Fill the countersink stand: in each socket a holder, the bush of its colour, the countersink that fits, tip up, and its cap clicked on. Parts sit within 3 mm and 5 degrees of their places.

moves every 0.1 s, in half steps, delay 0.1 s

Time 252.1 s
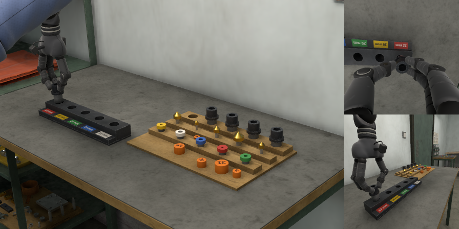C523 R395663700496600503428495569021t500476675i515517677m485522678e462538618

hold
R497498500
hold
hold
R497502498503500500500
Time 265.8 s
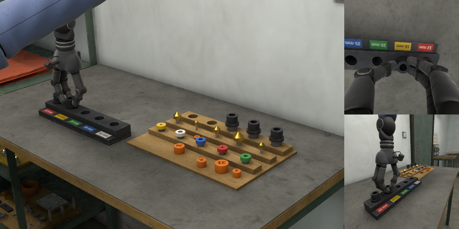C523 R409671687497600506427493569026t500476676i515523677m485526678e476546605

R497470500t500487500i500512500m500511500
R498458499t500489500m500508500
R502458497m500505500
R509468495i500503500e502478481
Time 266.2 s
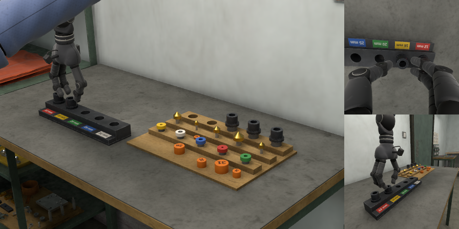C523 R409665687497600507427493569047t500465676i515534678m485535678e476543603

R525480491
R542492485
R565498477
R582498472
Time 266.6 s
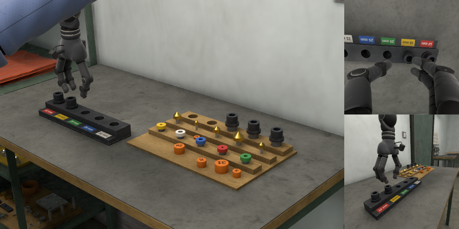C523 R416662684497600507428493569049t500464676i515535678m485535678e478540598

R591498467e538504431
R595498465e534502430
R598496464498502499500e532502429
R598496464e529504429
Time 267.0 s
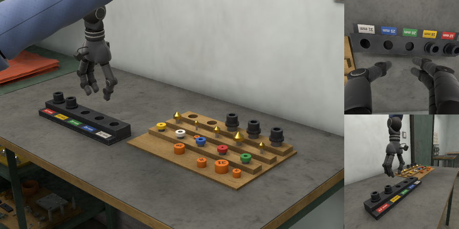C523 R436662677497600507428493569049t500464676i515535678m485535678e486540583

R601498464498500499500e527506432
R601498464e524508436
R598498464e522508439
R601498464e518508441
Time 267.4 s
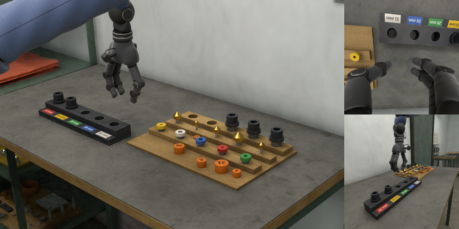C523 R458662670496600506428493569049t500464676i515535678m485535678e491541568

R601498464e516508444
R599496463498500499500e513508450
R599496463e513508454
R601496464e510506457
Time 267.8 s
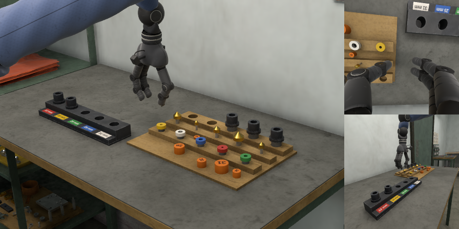C523 R480662662496600505428493569049t500464676i515535678m485535678e495542555

R601498464
R598498464498502499500
R598498464
R601496464e504506478
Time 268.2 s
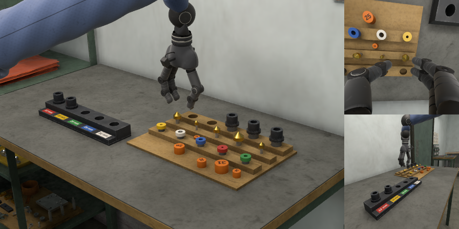C523 R502662654496600505428493569049t500464676i515535678m485535678e497544546

R601496464e502502484
R598496464
R588496467498500496500
R579498470
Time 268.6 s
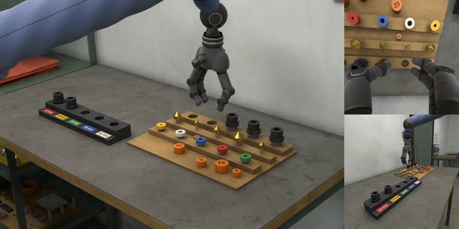C523 R523662646496600505428494569049t500464676i515535678m485535678e498544541

R561498479
R542498485498500499500
R523500490
R508504496
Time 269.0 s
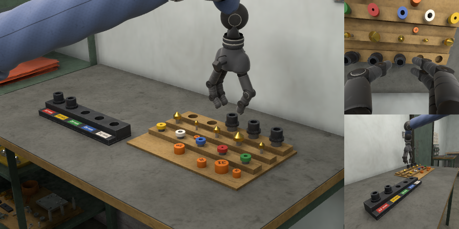C523 R536662642496600504428495569049t500464676i515535678m485535678e498546540

R500504500
R497504500
hold
R497500500
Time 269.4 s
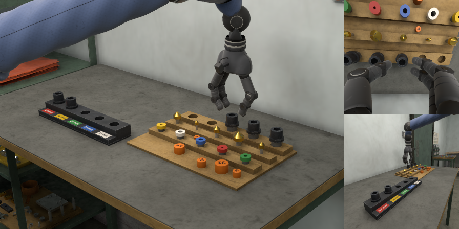C523 R537664641496600503428495569049t500464676i515535678m485535678e498547541

hold
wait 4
R497494500
hold
hold
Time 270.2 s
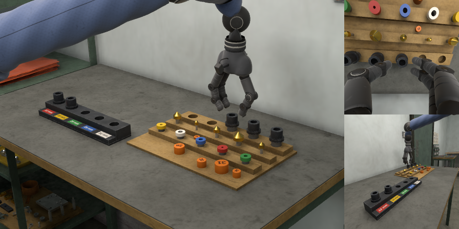C523 R537664641496600503428495569049t500464676i515535678m485535678e498547541

hold
R496504499t500504500i500496500m500495500e501504506
R497512500e502508507
R496520502m500495500e505516506
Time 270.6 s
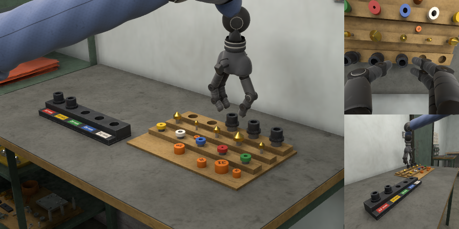C523 R536665641496600503428495569046t500465676i515534678m485533678e498547541

R496524502t500504500i500496500m500495500e507520508
R497520500t500504500i500496500m500495500
R497514500m500495500
R497506500t500504500i500496500m500495500
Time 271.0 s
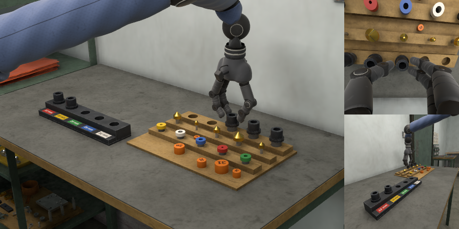C523 R537670642496600503428495569036t500470676i515529677m485527678e499549542

R497502500t500504500i500496500m500495500
Ri500496501m500495500
Rt500504501i500496501m500500499
Rt500499501i500496501m500501500
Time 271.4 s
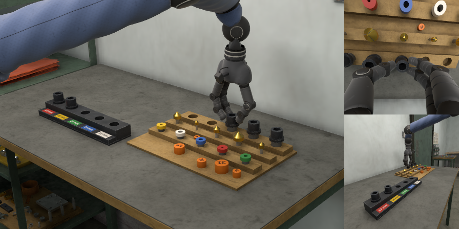C523 R537671642496600503428495569028t500474676i515525678m485523678e499550542

Ri500495500
Rt500505498i500496498m500496499
R497492500t500517494i500488495m500488496
R496484499t500519493i500487495m500486496
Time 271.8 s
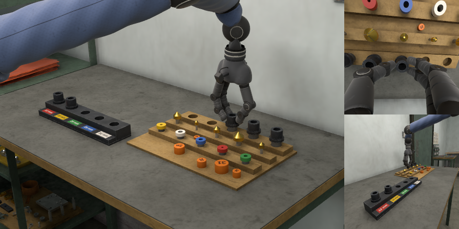C523 R537671642496600503428495569026t500474677i515522678m485524678e499550542

R492466501t500519493i500486495m500485495
R485446503t500521492i500484495m500482494
R471432508t500524490i500483494m500480493
R455428513t500526488i500481492m500478491e487466500
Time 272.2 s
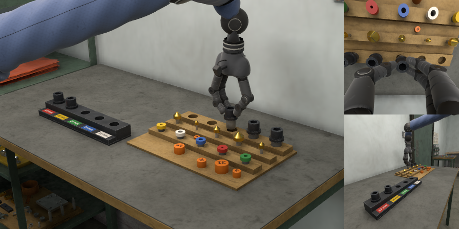C523 R535664642497600504428495569022t500477676i515520677m485523678e499547541

R434444517t500527487i500480492m500477491e488470503
R418460525e491480508
R402480528e496492512
R398490530e496494515
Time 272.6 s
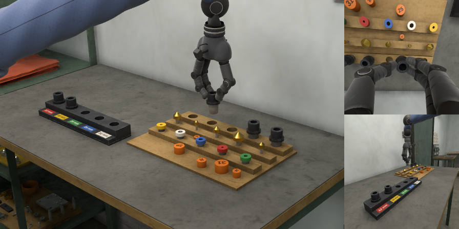C523 R521654646497600504428495569021t500477676i515520677m485523678e496540540

R393496531e498498519
R393494531e497498523
R393494531e498500526
R394496529e495500529
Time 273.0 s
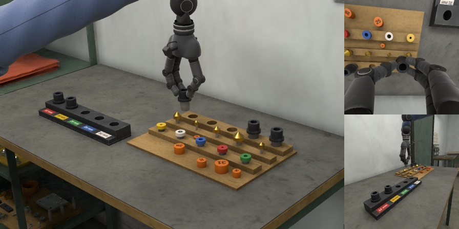C523 R499653653497600503428496570021t500477676i515520677m485523678e495538544

R394496529e494498534
R394496529e495498536
R393494531e493498542
R397496529e491500544
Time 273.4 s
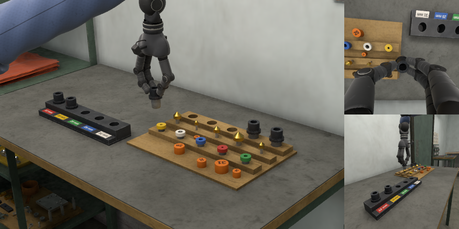C523 R477653659497600503428496569021t500477676i515520677m485523678e493537551

R396496531e491500548
R397496529e488500551
R393496531e486498555
R394496529e483500558
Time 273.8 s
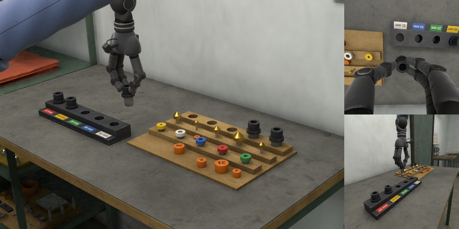C523 R455653665497600503428496569021t500477676i515520677m485523678e490535562

R394494529t500526488i500481493m500476490e482500559
R397496529e479500560
R406496526e479500557
R417496522e481502551
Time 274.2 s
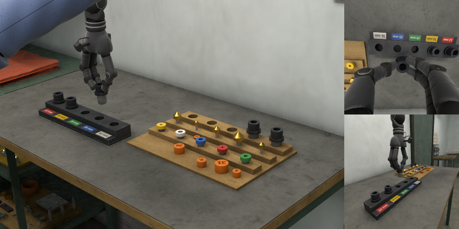C523 R434653672497600503428496569021t500477676i515520677m485523678e485534576

R438498518e486504537
R456504511e492508527
R475512506e499514517
R488520503e504518511
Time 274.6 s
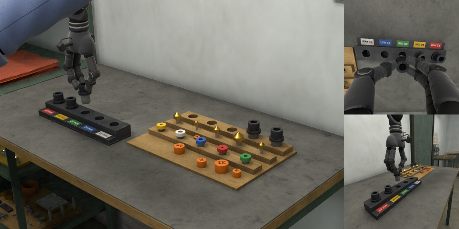C523 R422654675497600503428496569021t500477676i515520677m485523678e481534585

R494524501e507520508
R494520501e506518505
R497512500e506514502
R497506500e506508499
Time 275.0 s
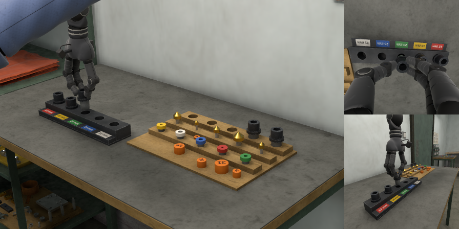C523 R421660675497600503428495569021t500477676i515520677m485523678e482537588

Re504504498
hold
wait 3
R496498499
R493502500
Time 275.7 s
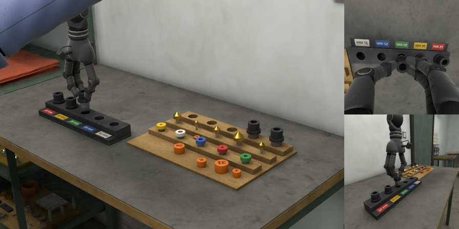C523 R421661675497600503428495569021t500477676i515520677m485523678e482538588

R493504500
R496504499
R497504500
R497504500
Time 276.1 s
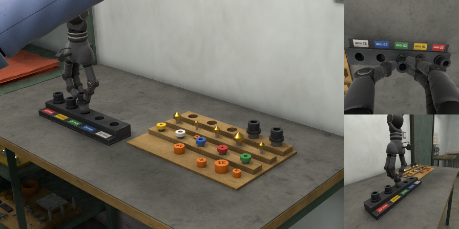C523 R421662675497600503428495569021t500477676i515520677m485523678e482539589

R497504500
R497504500
Rm500475489
hold
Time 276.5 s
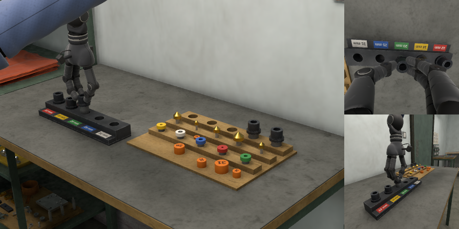C523 R421664675497600503428495569021t500477676i515520677m485523678e482540589

hold
R498502499502498501500
R498510499
R500518497500500503500
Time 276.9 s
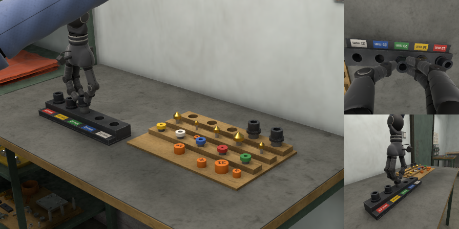C523 R421665675496600504428494569021t500477676i515520677m485523678e483541589

R498522499500500503500
R498520499502500501500e508520499
R497514500e504512501
Re503506500
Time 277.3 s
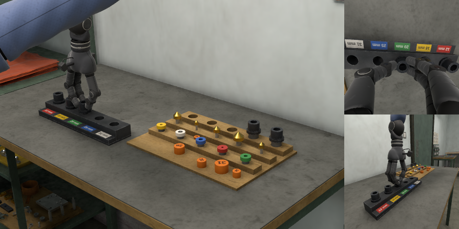C523 R421670675495600504428493569021t500477676i515520677m485523677e485545589

hold
R497496500
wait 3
R496500499t500514495i500491497m500487495
Rt500499500i500499500m500499500
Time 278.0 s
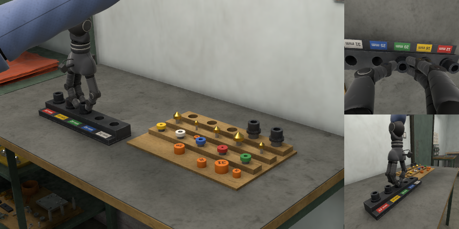C523 R421670675495600505428493569021t500477676i515520677m485523678e485545589

Rt500498500i500501500m500501500
R497496500t500497500i500503500m500502500
R497492500t500497500i500504500m500503500
R498486499t500493500i500511500m500508500
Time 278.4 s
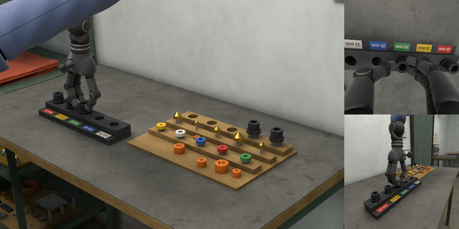C523 R421671675495600505428493569026t500474676i515521678m485525678e485545589

R498472499t500490500i500514500m500511500
R500458500i500511500m500508500
R506458499e499478482
R515468494i500501500e501478476
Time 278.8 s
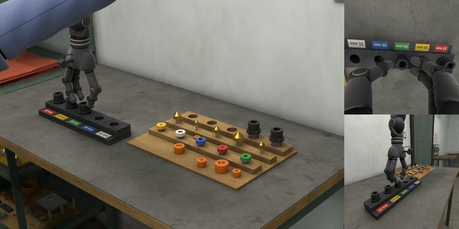C523 R421665675495600505428493569046t500465676i515534678m485534678e484542588

R534482486
R553492480
R571498474
R587498469e528506434
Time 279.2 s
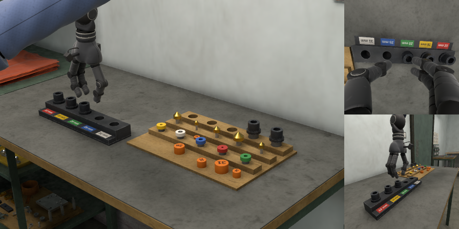C523 R428661672495600505428493569049t500464676i515535678m485535678e486539581

R595498465e526504430
R599498463e524506430
R599498463e520506432
R598496464500502497500
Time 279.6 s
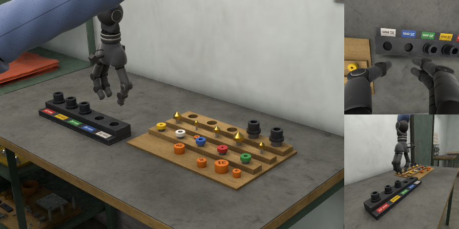C523 R449661665494600505428493569049t500464676i515535678m485535678e492540565

R601496464
R599496463
R599498463e510506447
R598498464
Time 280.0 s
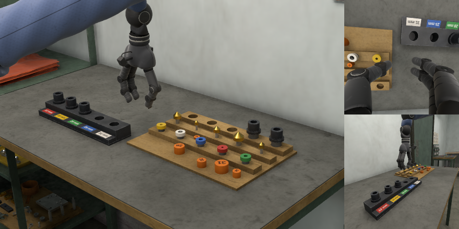C523 R470661657495600505428493569049t500464676i515535678m485535678e495542551

R601496464
R599496463498500496500
R600498461e504504465
R598498464e503504470
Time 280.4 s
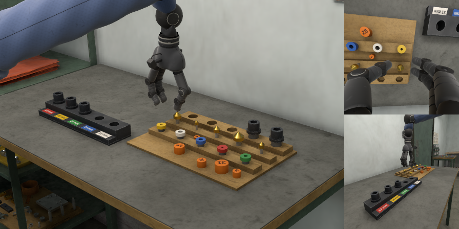C523 R492661649495600504428493569049t500464676i515535678m485535678e497543541

R598496464e504506472
R598496464e504508478
R599496463e504508485
R599496463e504510488
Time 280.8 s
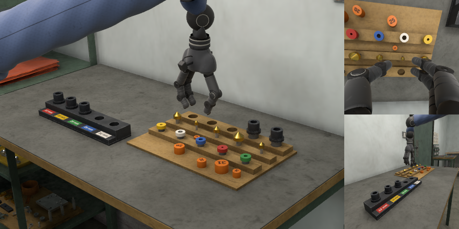C523 R514661641495600504428494569049t500464676i515535678m485535678e498544534

R599498463e505512494
R596498463e504512498
R587498466e504510505
R578496471
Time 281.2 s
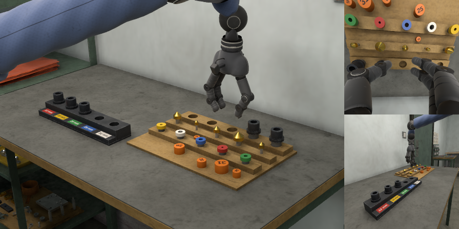C523 R535662633495600504428494569049t500464676i515535678m485535678e498545532

R559496480
R541498486
R520500493498500496500
R508502496
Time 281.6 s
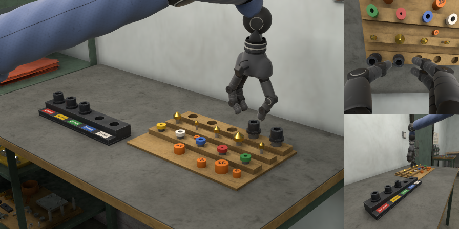C523 R549662628495600504428494569049t500464676i515535678m485535678e499547533

R500504500
R498504499
R497502500
hold
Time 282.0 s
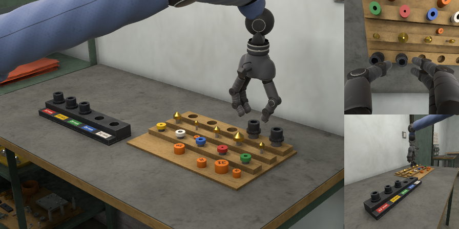C523 R551663628497600503428495569049t500464676i515535678m485535678e499547533

R496498499
hold
hold
hold
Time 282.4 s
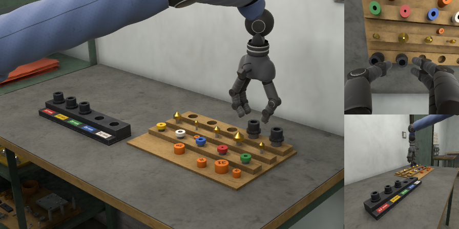C523 R551663627497600503428495569049t500464676i515535678m485535678e499547533

R497504500t500504500i500496500m500495500
R497514500
R497522500i500496500m500495500
R497526500t500504500i500496500m500495500
R497522500i500496500m500495500
